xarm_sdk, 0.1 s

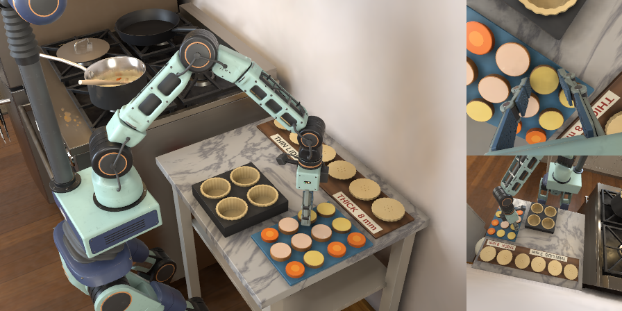R 470 -289 843, 0 0 -100, 72 69 0, 51. Base. Camera -293 -1140 1941, 41 67 -62, 83 -55 -4
arm.set_servo_cartesian([469.7, -288.8, 842.9, 179.9, 0.2, 133.8])
arm.set_gripper_position(317)
base.move(0.0, 0.0, 0.0)

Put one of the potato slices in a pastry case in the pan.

arm.set_servo_cartesian([468.6, -287.7, 869.3, 179.9, 0.2, 133.8])
arm.set_gripper_position(297)
